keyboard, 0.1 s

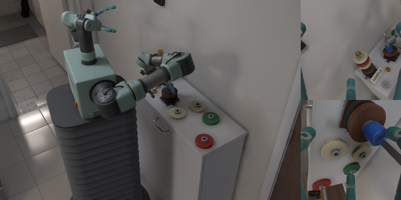R 45 1181 1509, 40 90 16, 84 -43 33, 119, tips 0 -68 146, 58 34 147, -58 33 147. L -226 885 1719, 99 7 -11, -11 -1 -99, 142, tips 0 82 147, 71 -41 147, -71 -41 147. Base. Camera 1307, -1 64 77, 100 2 0

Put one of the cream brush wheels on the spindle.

R> d9 f5 s18 q3
